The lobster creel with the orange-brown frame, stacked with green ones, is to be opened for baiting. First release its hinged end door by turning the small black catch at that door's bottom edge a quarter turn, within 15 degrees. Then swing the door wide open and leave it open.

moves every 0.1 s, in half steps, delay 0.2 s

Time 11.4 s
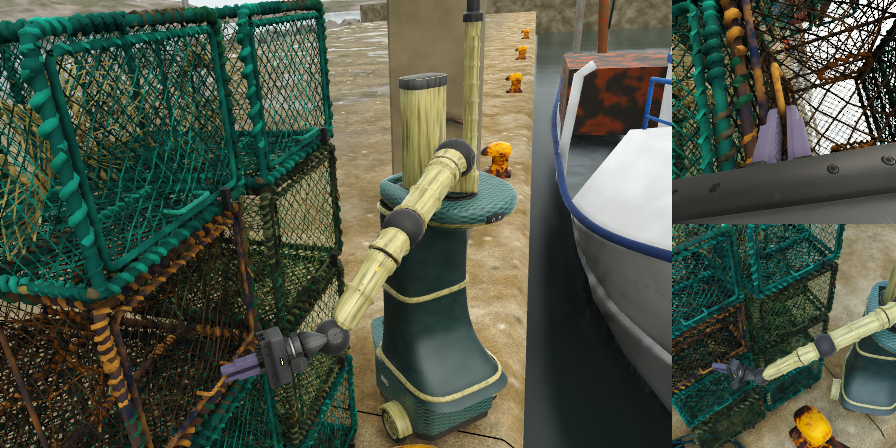C523 R433667458407510466488401503008e532623531

R581478474490498477500
R587470471489498473500
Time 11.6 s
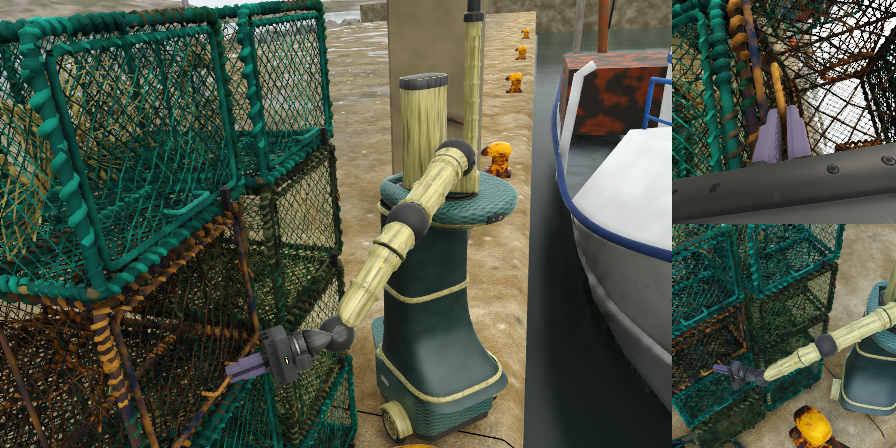C523 R437666457407514466484401505008e538616528

R587462471489500471500
R585454473489500471500
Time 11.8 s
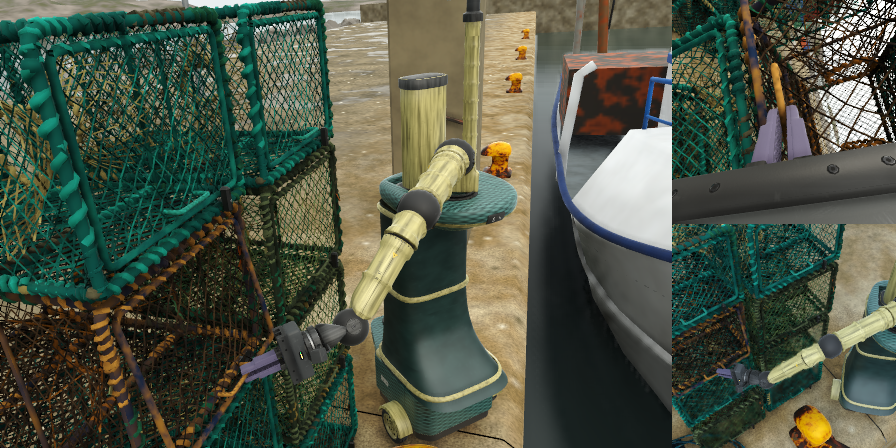C523 R449662453410524464472404509008e544605526

R583444472487500471500
R577436474487498471500
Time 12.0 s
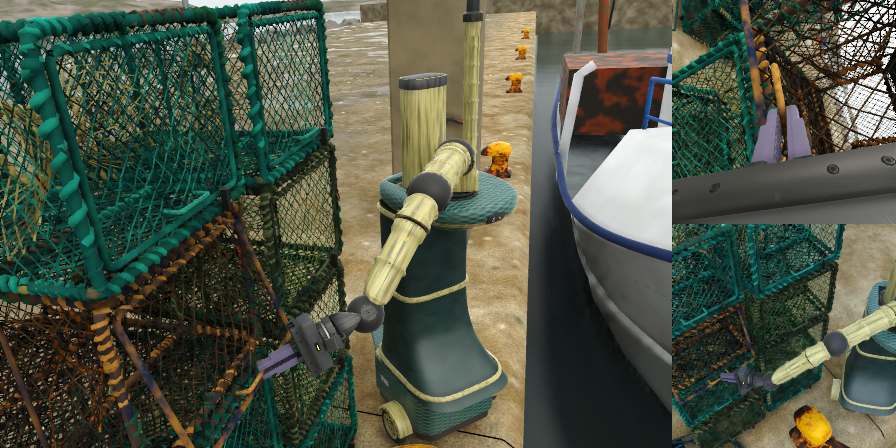C523 R456659451412530464464407511008e548595525

R575426473487498473500
R573416475487498473500
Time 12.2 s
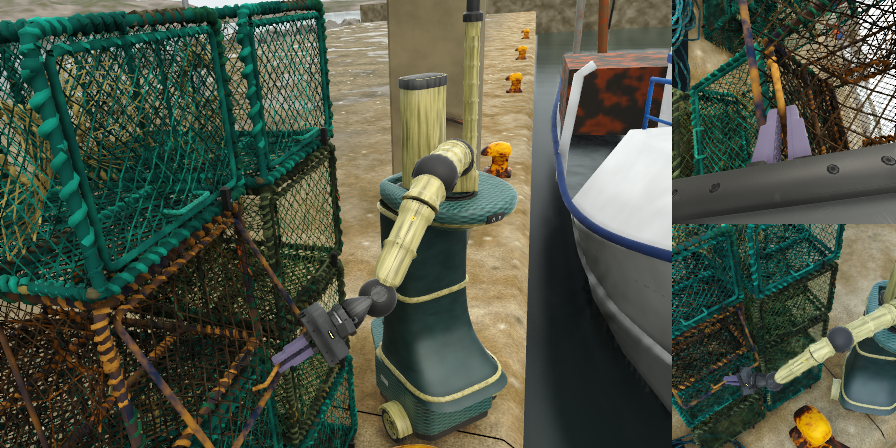C523 R466651448418541462450415515008e550585527

R565410476487498473500
R556410480487498473500
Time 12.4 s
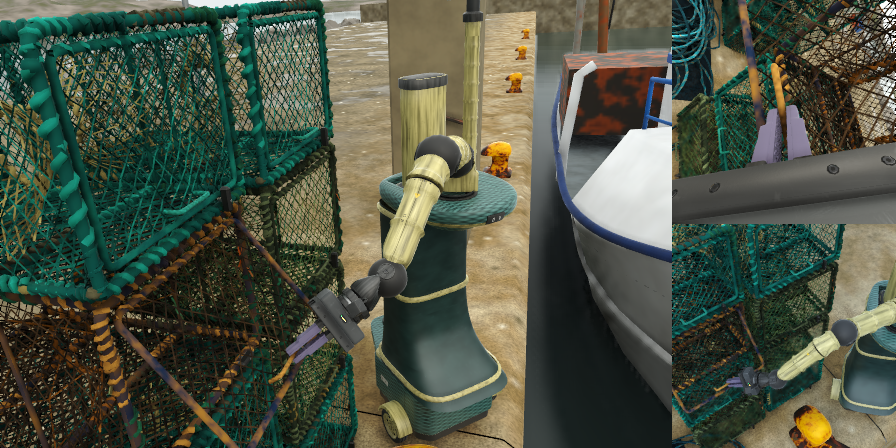C523 R472645446421547460443420517008e551575530

R546406483485498472500
R540402484485498472500
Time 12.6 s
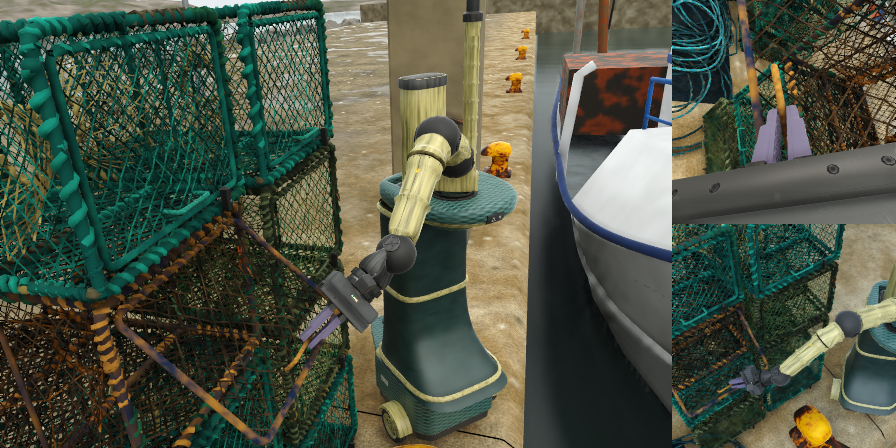C523 R480633443429555457432429521008e550567534

R533396487485498472500e466448541
R525396489483498474500
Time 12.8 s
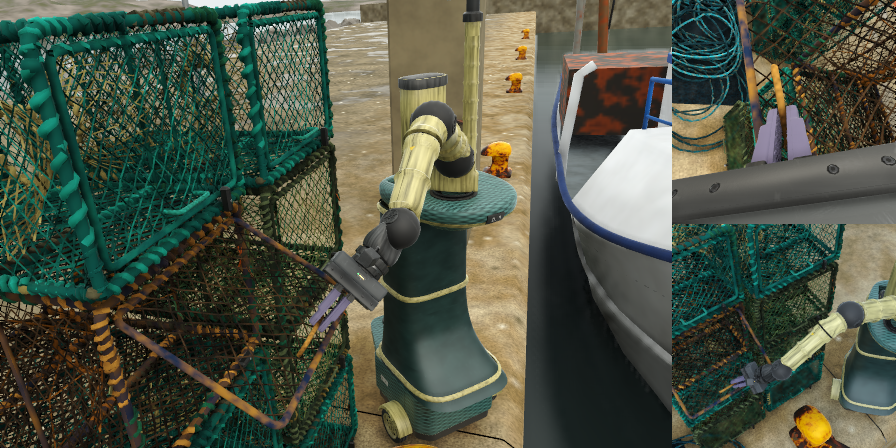C523 R483626442434560454427436523008e547561539

R515396491483498474500
R509394495483498474500
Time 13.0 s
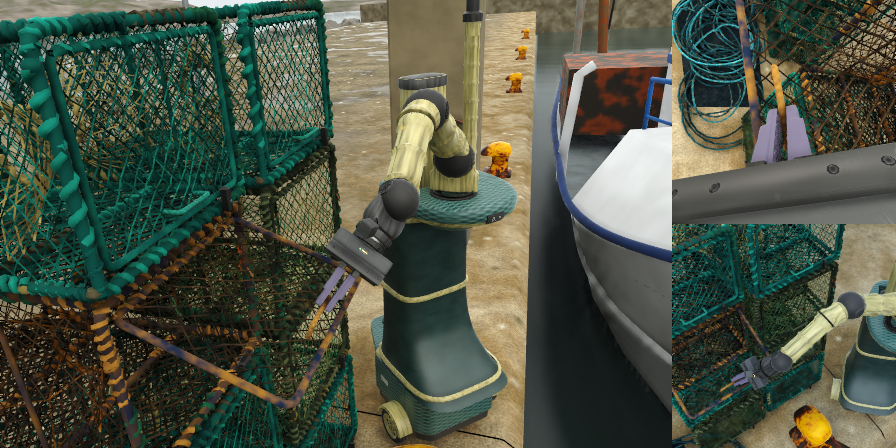C523 R487615441441565451420446525008e543555544

R500392498481498472500
R492394499481498474500
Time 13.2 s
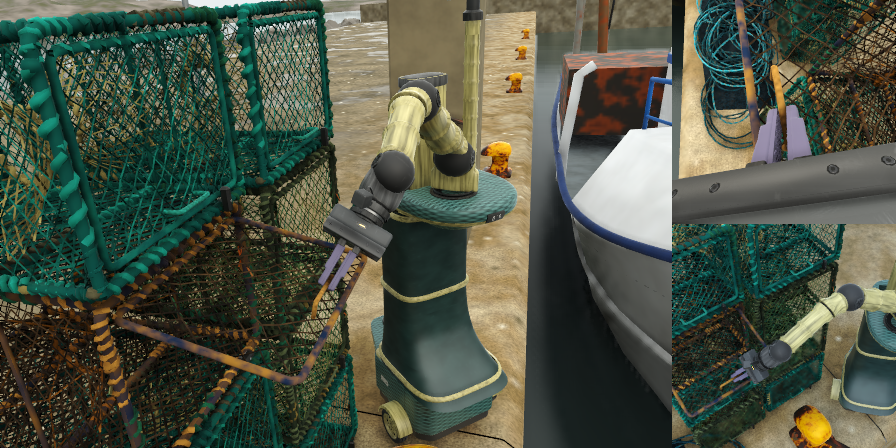C523 R488602441450569447413458527008e539553547

R486402501482500476500
R484416502486500480500
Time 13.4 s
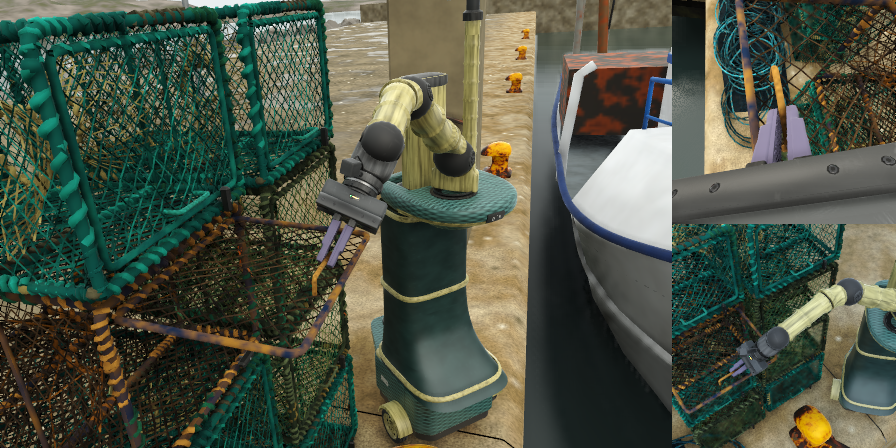C523 R488594441457570443410467528008e536553550

R484436502487500485500
R486450503489500489500
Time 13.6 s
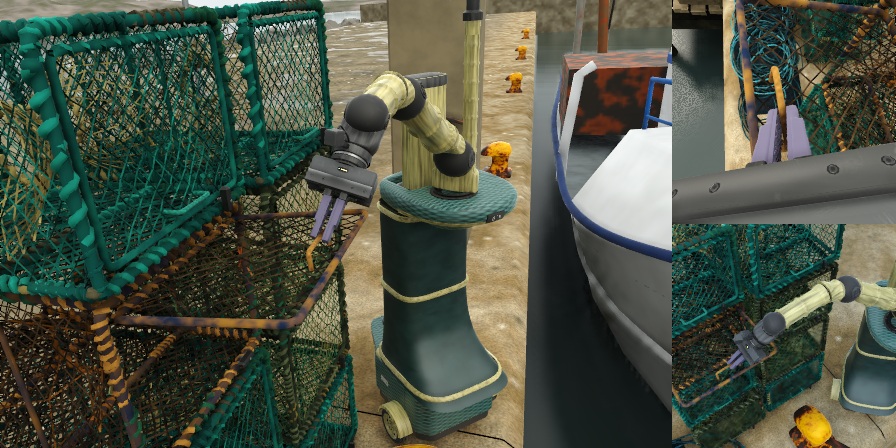C523 R486584441464571440407477529008e534555549

R492468501
R496484500494502499500
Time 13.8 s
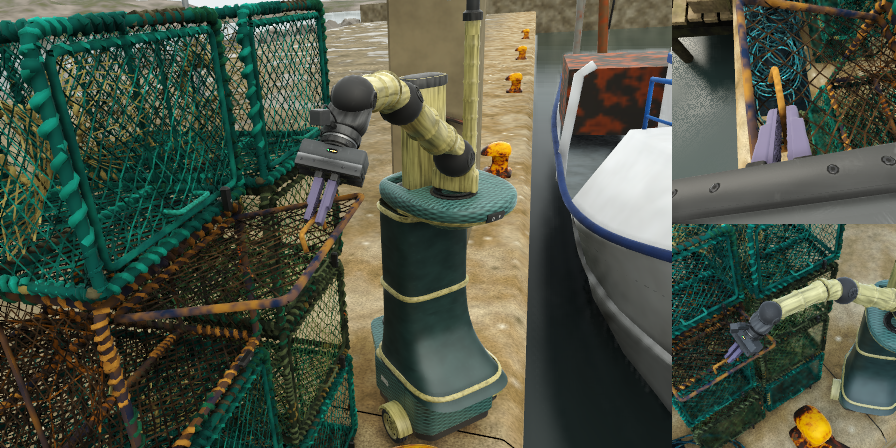C523 R484579442468571438406484529008e532558548

hold
hold
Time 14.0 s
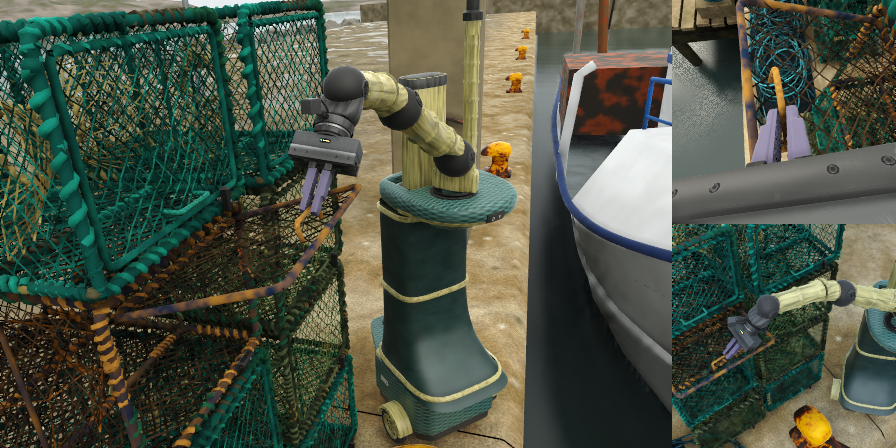C523 R483576442469571437406485530008e532558548

R500500498498502502516
R500498498
